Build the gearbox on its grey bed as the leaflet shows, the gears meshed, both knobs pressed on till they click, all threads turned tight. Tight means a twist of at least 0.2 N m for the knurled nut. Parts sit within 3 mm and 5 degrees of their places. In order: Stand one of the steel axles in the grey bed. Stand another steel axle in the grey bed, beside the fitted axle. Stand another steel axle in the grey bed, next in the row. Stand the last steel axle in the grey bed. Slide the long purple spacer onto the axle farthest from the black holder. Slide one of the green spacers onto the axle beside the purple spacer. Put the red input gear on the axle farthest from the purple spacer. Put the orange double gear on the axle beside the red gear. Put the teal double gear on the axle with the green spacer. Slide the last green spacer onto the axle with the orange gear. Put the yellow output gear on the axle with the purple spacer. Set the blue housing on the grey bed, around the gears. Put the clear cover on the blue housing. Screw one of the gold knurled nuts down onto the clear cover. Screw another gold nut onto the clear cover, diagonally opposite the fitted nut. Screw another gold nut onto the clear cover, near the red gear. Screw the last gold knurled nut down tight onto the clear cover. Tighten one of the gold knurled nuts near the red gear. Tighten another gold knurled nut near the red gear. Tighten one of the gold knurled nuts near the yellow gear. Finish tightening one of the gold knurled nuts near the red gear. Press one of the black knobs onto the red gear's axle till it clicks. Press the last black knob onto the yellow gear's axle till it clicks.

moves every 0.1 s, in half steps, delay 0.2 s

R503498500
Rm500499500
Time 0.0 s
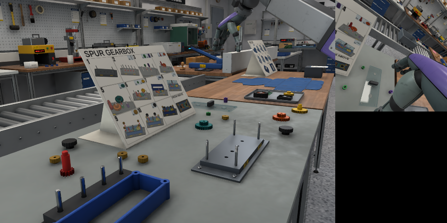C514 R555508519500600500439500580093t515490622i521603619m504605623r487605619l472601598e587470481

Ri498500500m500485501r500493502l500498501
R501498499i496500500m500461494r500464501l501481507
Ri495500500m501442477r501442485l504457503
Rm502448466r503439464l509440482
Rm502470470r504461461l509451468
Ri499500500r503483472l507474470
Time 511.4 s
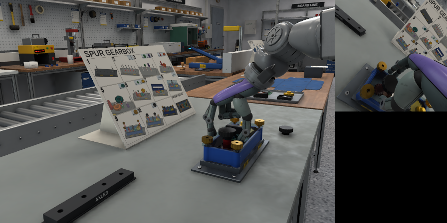C514 R531552401500600500416500554054t515513622i524583623m506582622r491531575l482531568e566499366

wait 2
Rl500500501
R501494499
R503488497
R503486497
R504486498
R503488500
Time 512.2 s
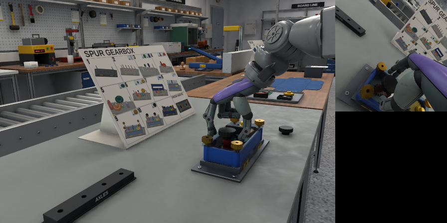C514 R531551401500600500416500554055t515513622i524583623m506582622r491532578l481532570e567498366

R503490500
hold
hold
R500498500
hold
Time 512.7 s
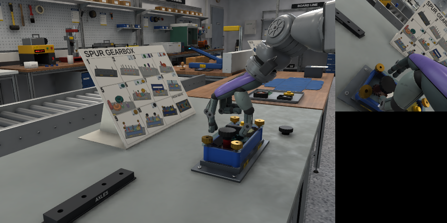C514 R532549401500600500416500554055t515513622i524583623m506582622r491532578l481532570e567496366

Ri500498500m500499500
R503502497t500503500i500495500m500496500
R504504498i500494500
R504502498t500503500i500495500m500496500
Rt500503500i500495500m500496500
Ri500495500m500496500
Rt500502500i500495500m500496500
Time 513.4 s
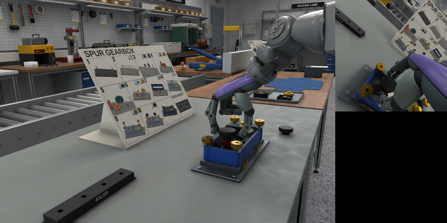C514 R532549400500600500416500554048t515515622i524577623m506579622r491532578l481532570e567496366

Rt500503500i500495500m500496500
Rt500503500i500501500m500496500
Rt500504500i500501500m500496500
Rt500504500m500496500
Rt500504500m500501500
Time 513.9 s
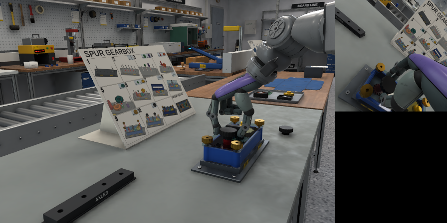C514 R532549400500600500416500554038t515519622i524572623m506572622r491532578l481532570e567496366

Ri500497500m500499500
Rt500512497i499492499m500493498r500499497l501500498
Rt501521494i499487498m500487496r500499496l502499496
Ri499489498r500499496
Rt502521494i499488498m500488496r500499496l502499496
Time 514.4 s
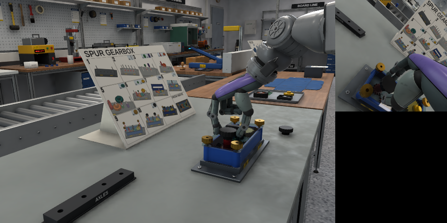C514 R532549400500600500416500554034t515523622i524572623m506571623r491531577l482532569e567496366

Rr500499496l502500496
Rr500499496l501499496
Rr500499496l501499496
R501500499r500499496l500499496
R501504499
R501506499r500499496
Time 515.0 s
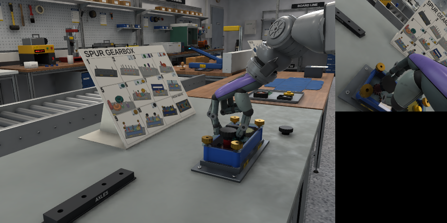C514 R532549400500600500416500554033t515523622i524571623m507570622r492529571l484530561e567496366

R500510500t503524492i498487497m499487496r500499496l500501498
R500512500t503527491i498486497m499485495r500500496
R503516500t504529489i498484496m499484494r500500496
R503518500
R501518499t503529490m499485495r500500497
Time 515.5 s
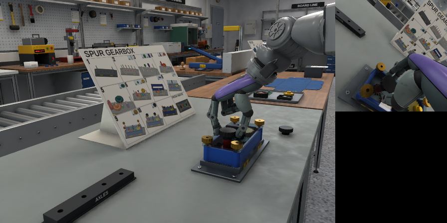C514 R532550400500600500416500554032t515523621i524571623m506570622r492528566l483531557e567497366

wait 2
R503514500t503523492i498487497m500488496
R503512500t501509498i499495499m500495499r500500499
R503510500t500499500i500501500m501500500r500500501
R500508500m500501500r500500501
R500504500t500499500r499500500
R501498499i500501500m500501500r500500499
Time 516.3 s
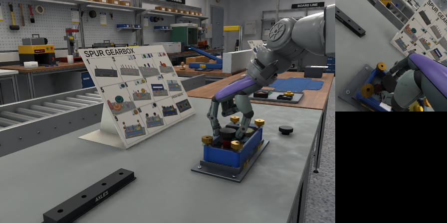C514 R532550400500600500416500554034t515523621i525572623m505571623r492528565l483531557e567497366

Rt500498500i500502500m500502500
Rt500493500i500507500m500507500r500500503l500500502
Rt500490500i499509500m500509500l500499505
Rt500493500i499507500m501507500r499502509l500501509
Rt500497501m501504500l500500505
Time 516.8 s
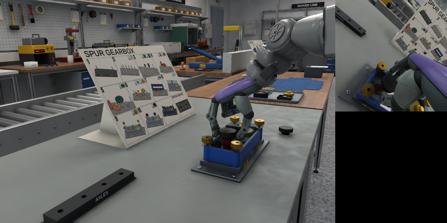C514 R532551400500600500416500554041t515520621i525575623m505575623r492528566l483531557e567497365

R504494501i499499500m501499500r499503508l499502509
R512474508t501499500m500499500
R525456521t501506499i500494500m500495500r500500501l500501504
R545452540t500502500i500499500m500499500r500500501l500501502
R564462555t500504500i500498500m500498500r500500499
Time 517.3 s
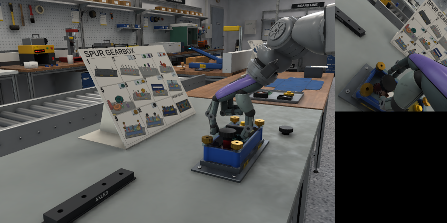C514 R533549401500600500416500554053t515513622i523581623m506581623r491531577l482532569e568496366

R574472564t500499500i500502500m500502500r500500501
R577482567m500501500
R577492567t500499500
R577498567r500500499
R575504566r500500499
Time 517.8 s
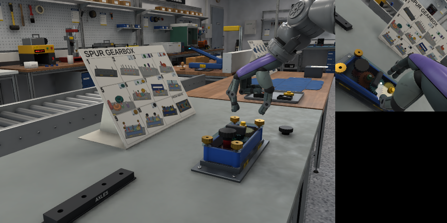C514 R549540415500600500416500554049t515516622i524580623m506580623r491531579l482532570e581489379

R577508564
R577514564
R575520566
R572530563
R568536559
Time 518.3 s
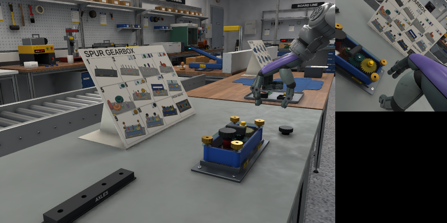C514 R570541434500600499416500554050t515515622i524580623m506580623r491531578l482532570e597490397

R559546551
R548552540
R528548523
R513538510
R504518501
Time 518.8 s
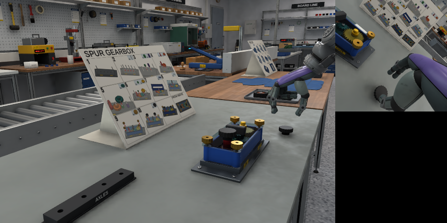C514 R587552449500600499416500554050t515515622i524580623m506580623r491531578l482532570e611500412

hold
hold
R499498499
hold
hold
R499498499
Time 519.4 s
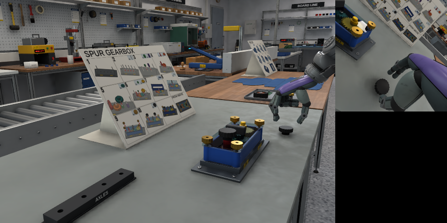C514 R588558450500600500416500554050t515515622i524580623m506580623r491531578l482532570e613504413

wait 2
R499500499
R499514499
R499528499
R500530500
R500526500t500501500i500498500m500499500
R501518499t500504500i500494500m500495500
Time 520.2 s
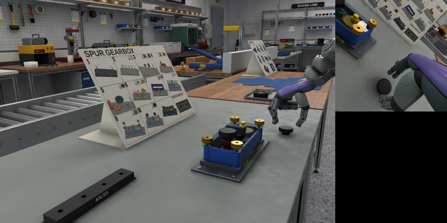C514 R588561450500600500416500554050t515515622i524580623m506580623r491531578l482532570e612507413

R501508499
Ri500495500m500495500
Rt500502500i500495500m500495500
Ri500496500m500495500
Rt500502500i500495500m500495500
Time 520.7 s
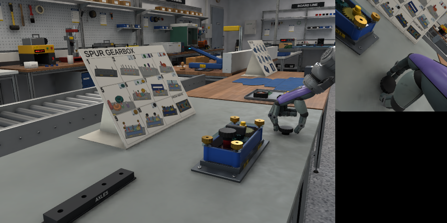C514 R588565450500600500416500554041t515519622i524574623m506575623r491531578l482532570e612511414

Rt500504500i500495500m500495500
Rt500499500i500497500m500501500
Rt501512497i499496499m500496498r500499498l501500499
Rt502523493i499491497m499490496r500499496l501499496
Rt502527491i498488497m499487495l502499496
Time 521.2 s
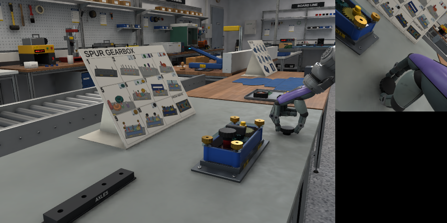C514 R588565450500600500416500554036t515519622i524569623m506570623r491531578l482532570e612510414

Rt502521495i499490498m500490497r500499496l502499496
R499494499i499489498m500489497r500499496l502500496
R494470494t502521495i499488498r500499496l501499496
R486442489t502522494m500488496r500499496l501499496
R464426477t502523493r500499496l500499496
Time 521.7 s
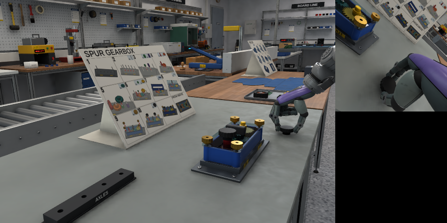C514 R588565450500600500416500554033t515522621i524569623m506570623r491530574l483531565e612510414

R442424465r500499496
R425434454t503525492i498487497m499487495r500499496l500500498
R415446447t503528490i497485496m499485494r500500496l501501498
R411460446t503529489r500500496
R408472446r500500496l500501499
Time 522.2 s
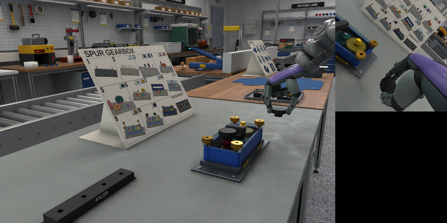C514 R576548443501600500416501554033t515522622i524569623m506569623r492528569l483530559e602495406

R408486446t503529490
R419500451
R441514463
R465522478
R484516491
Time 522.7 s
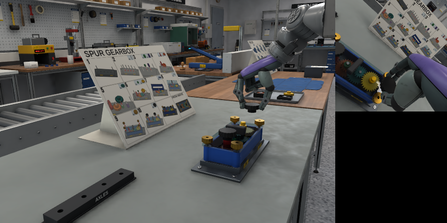C514 R552542429501600500416501554032t515522622i523569623m506569622r492528565l483531556e582491392

R497506497
R501500499
hold
hold
hold
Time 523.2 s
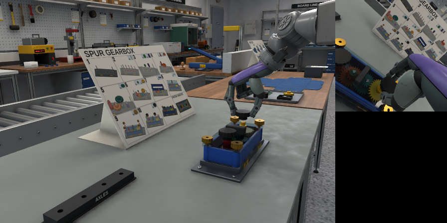C514 R547545426500600500416500554032t515522622i523569623m506569622r492528565l483531556e578493390

hold
R503498500
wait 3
R503500497
R503504494501500501500
R503508494
R501508499
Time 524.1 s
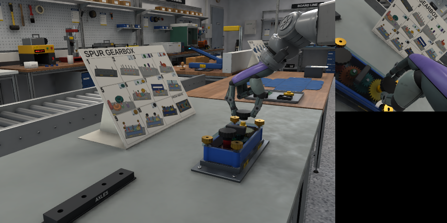C514 R548546426500600500416500554032t515522622i523569623m506569622r492528565l483531556e579494390

R500506500
R501506499
R501508499
R501508499
R501508499
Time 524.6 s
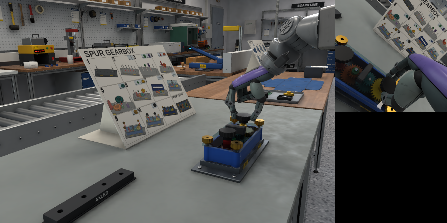C514 R548548426500600500416500554032t515522622i523569623m506569622r492528565l483531556e579496389

R501508499
R501508499
R501512499
R500516500
R501518501
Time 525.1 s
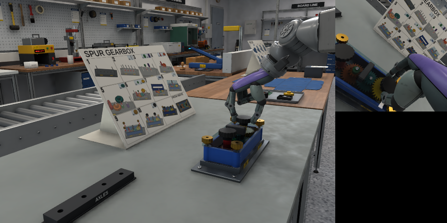C514 R548550426499600501416499554032t515522622i523569623m506569622r492528565l483531556e579497389

R503518500
hold
hold
Rt502522494i499489498m500489497
R500514500t501508498i500496499m500496499r500500499
R500512500t500499500i500501500m500501500r500499500
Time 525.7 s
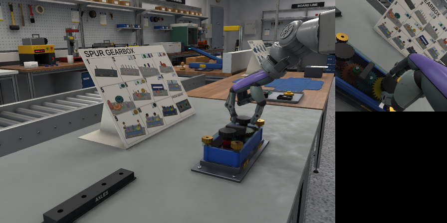C514 R548550426499600501416499554032t515522621i523569623m506569622r492528565l483531556e579498389

R503510500r500500499
R503502500t500499500i499501500m500501500r500500499
R501494499m500501500r500501500
Rt500497500i500503500m500503500
Rt500494500i500507500m500507500r500500503l500499504
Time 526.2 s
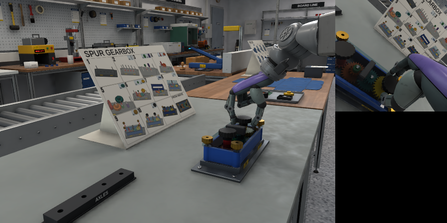C514 R548551426500600500416500554036t515520621i523571623m506571622r492528565l483531557e579499389

Rt500492500i500510500m500510500r500500503l500500504
Rt500495500i500508500r499502509l499500509
Rl500500505
R501492499t500498500i500503500m501503500l500500506
R501468499t500497500i500504500m501503500r500501503l500500505
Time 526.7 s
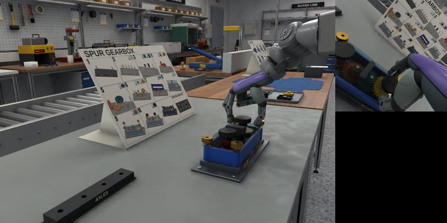C514 R548551426500600500416500554054t515513621i523581623m506582622r492529572l482531563e579498389

R507440496499500499500r500501503l500501503
R522420485l500501502
R540410475l500501502
R554418466l500501502
R556434465l500501502
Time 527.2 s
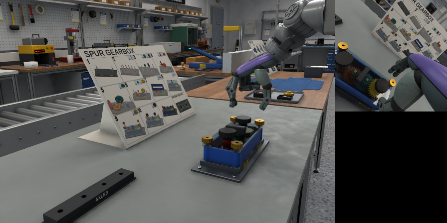C514 R551537424500600500416500554060t515510621i523585623m507585622r491531578l482531568e580489388

R547450470l500501502
R531468479
R515484490
hold
R501500499
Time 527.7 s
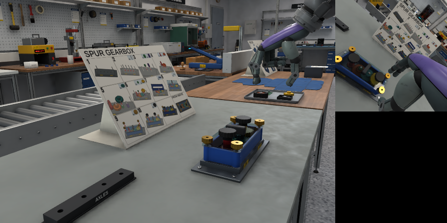C514 R562523417500600500416500554060t515510621i523585623m507585622r491532579l482532570e591476380

hold
hold
hold
hold
hold
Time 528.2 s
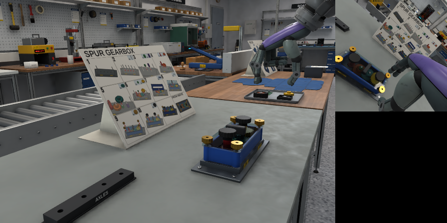C514 R562523416500600500416500554060t515510621i523585623m507585622r491532579l482532570e591475380

hold
hold
hold
hold
hold
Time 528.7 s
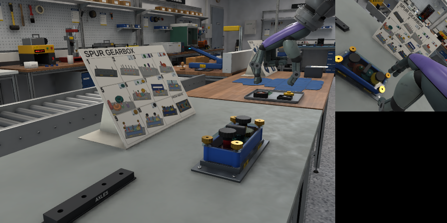C514 R562523416500600500416501554060t515510621i523585623m507585622r491532579l482532570e591475380

done
